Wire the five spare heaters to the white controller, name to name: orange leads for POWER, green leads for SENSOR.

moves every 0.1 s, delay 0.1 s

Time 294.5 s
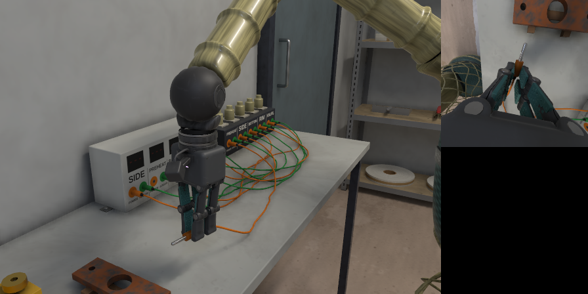C518 R489583398499600498432500573012e547464483

R495500548501532500500e515485516
R494499548501533500500e514486516
R494500549501533500500e514486514
R495500548500532500500
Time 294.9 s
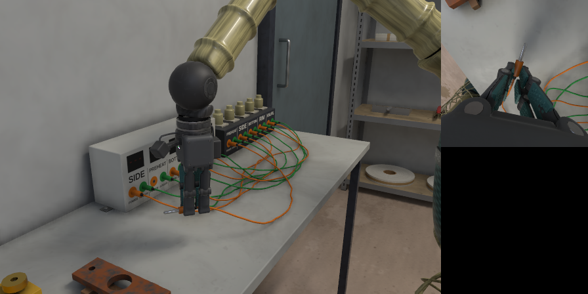C518 R486583419499600499475500597012e553457491

R495500548500532500500
R494499548501532500500
R495500546501531500500e511490507
R495501543501529500500e509493507
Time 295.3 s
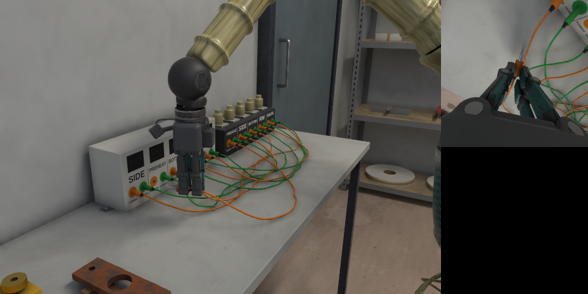C518 R483583440498600500524501597012e559452496

R494506537501524500500e503498505
R492512530501517500500e497504503
R488520521500509500500
R485523514500503500500
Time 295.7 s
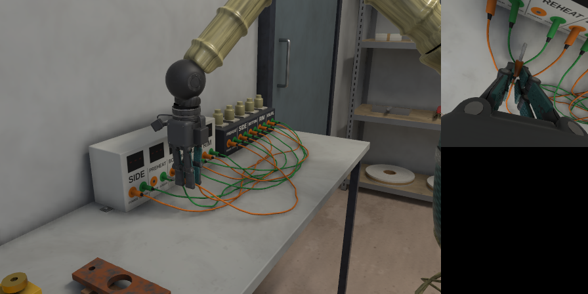C518 R480587455499600501553500585012e560451499

R485517511
R487506508
R491500505
R495499503
